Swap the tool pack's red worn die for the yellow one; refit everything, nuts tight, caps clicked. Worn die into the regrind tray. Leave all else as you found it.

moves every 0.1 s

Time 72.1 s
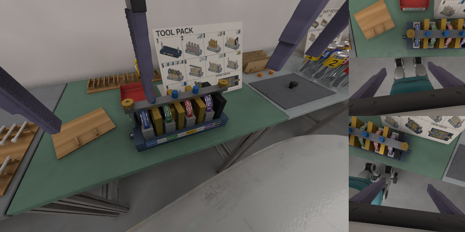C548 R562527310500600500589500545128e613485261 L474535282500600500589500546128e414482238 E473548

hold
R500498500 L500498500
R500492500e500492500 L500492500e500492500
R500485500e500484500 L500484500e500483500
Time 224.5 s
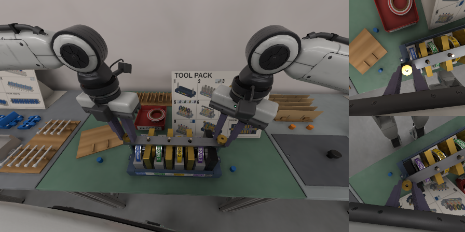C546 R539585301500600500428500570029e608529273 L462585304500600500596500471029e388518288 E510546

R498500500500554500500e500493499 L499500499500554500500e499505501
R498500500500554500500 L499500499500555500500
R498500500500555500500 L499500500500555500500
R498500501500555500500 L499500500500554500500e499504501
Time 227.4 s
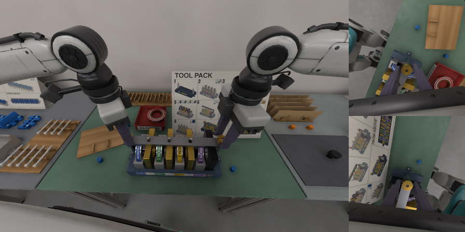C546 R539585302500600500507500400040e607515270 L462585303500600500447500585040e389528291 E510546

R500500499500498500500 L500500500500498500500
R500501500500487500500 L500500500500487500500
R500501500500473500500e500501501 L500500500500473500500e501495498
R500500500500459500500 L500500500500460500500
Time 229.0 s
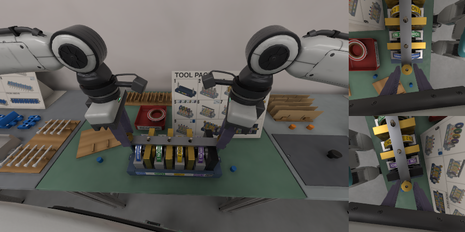C546 R539585301500600500528500596040e608525273 L462585303500600500520500402040e388521289 E510546

R500500500500445500500 L500500500500446500500
R500500500500445500500e500504501 L500500501500445500500e501494499
R501500500500446500500 L500500500499445500500
R500500500500446500500 L500500500499446500500
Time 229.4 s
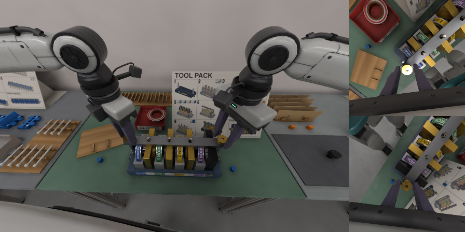C546 R539585301500600500448500585040e608528273 L462585304500600500586500449040e388519289 E510546

R500500500500445500500 L500500500500446500500e501493498
R500500500501445500500 L500499500500446500500
R500500500501446500500e501504500 L500500499500446500500
R500500500500446500500 L500500500500445500500
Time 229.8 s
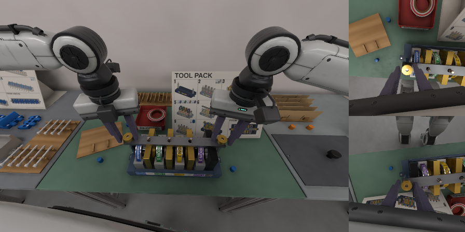C546 R539585301500600500402500518040e608531274 L462585304500600500596500529040e388516288 E510546

R500500500500446500500 L500500500499445500500e501493498
R500500500500445500500 L500500500499446500500
R500500500500447500500 L500500500500447500500
R499500500500456500500e499502501 L500500500500455500500
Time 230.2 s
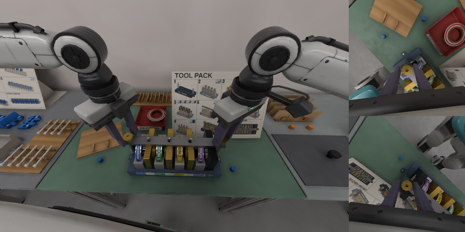C546 R539585301500600500419500442040e608533274 L462585304500600500545500589040e389514287 E510546

R500500500500466500500 L500500500500467500500
R500500500500481500500 L500500500500482500500
L500500500500494500500
hold
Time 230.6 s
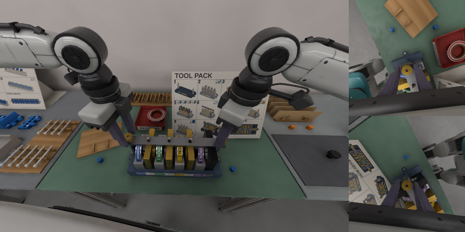C546 R539585301500600500435500424040e607534274 L462586304500600500523500597040e389513287 E510546

R500500500500500500460 L500500500500500500460
hold
hold
hold
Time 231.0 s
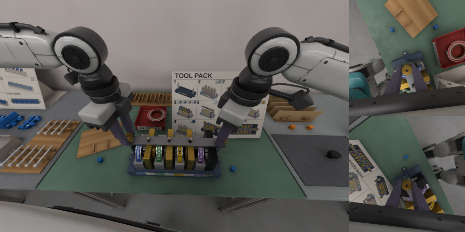C546 R539585301500600500435500424029e607534274 L462586304500600500523500597029e389513287 E510546

R500500500500503500500 L500500500500502500500
R500500500500516500500 L500500500500513500500
R500500500500531500500 L500500500500525500500e500499499
R500500500500543500500e500493499 L500500500500534500500
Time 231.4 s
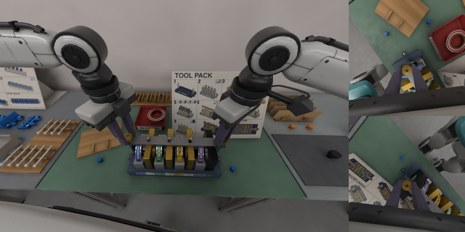C546 R539585302500600500414500449029e607533274 L462585304500600500547500588029e389513287 E510546

R500500500500551500500 L500500500500540500500
R500500500500554500500 L500500500500542500500
R499500499500554500500 L500500500500543500500
R499500499500554500500e500494499 L500500500500543500500
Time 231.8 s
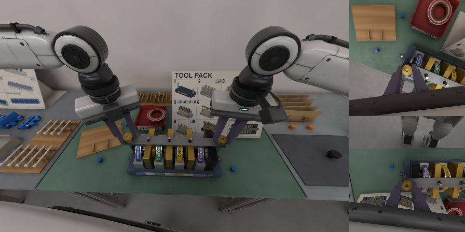C546 R539585301500600500404500529029e608531274 L462585304500600500591500542029e389515288 E510546

R499500499500555500500 L500500499500543499500
R498500500500555500500 L499500499500543499500e500503500
R498500500500554500500 L499500499500543500500
R498500500500554500500 L499500499500543499500
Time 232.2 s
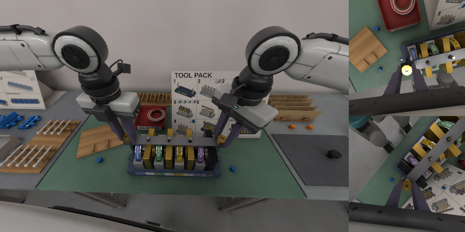C546 R539585301500600500457500590029e608529273 L462585304500600500597500477029e388517288 E510546

R498500500500555500500e499491499 L499500499500543499500
R498500500500555500500 L499500499500543500500
R498500501500554500500 L499500499500543500500e499502500
R498500501500554500500 L499500499500543500500
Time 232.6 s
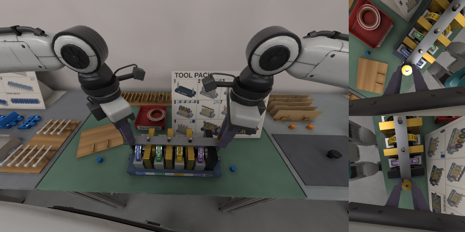C546 R539585301500600500538500593029e608525273 L462585304500600500563500422029e388519289 E510546

R498500501500555500500 L499500500500543500500
R498500501500555500500e499492499 L498500500500543500500
R498500502501555500500 L498500500500543500500
R498500502501555500500 L498500500500543500500e499502500
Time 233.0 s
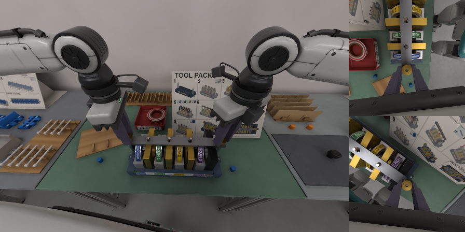C546 R539585301500600500594500533029e608523272 L462585304500600500502500400029e388521290 E510546

R498500502501554500500 L498500500500543500500
R499500502501554500500 L498500500500542500500
R499500502501555500500e499492498 L498500500500542500500
R499500502501555500500 L498500500500543500500
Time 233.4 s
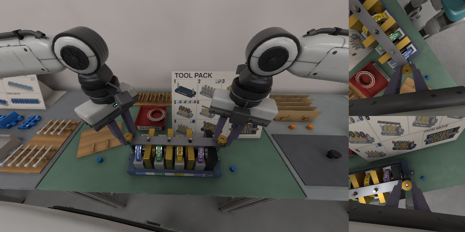C546 R539585301500600500588500453029e608520271 L462585303500600500441500419029e388523290 E510546

R499500502500553500500 L498500501500543500500e498502499
R500500502500547500500 L498500501500538500500
R500500502501539500500e498491498 L499500501500530500500
R500500502501524500500 L499500501500518500500
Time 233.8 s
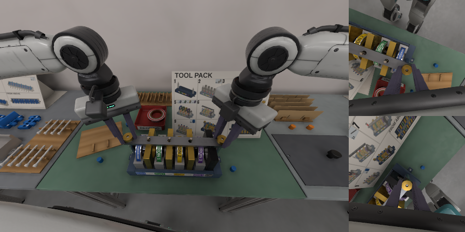C546 R539585301500600500544500410029e608517271 L462585304500600500410500456029e388524291 E510546

L499500500500508500500
R500500501500503500500
hold
R500500501500502500517 L499500500500503500517
hold
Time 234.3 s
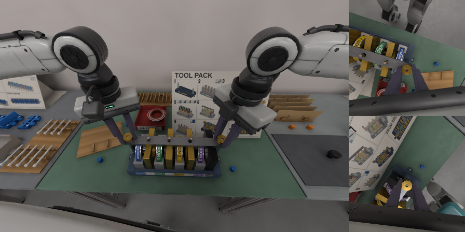C546 R539585301500600500542500409029e607516270 L462585304500600500409500459029e388524290 E510546

hold
R500500501500502500500
hold
hold
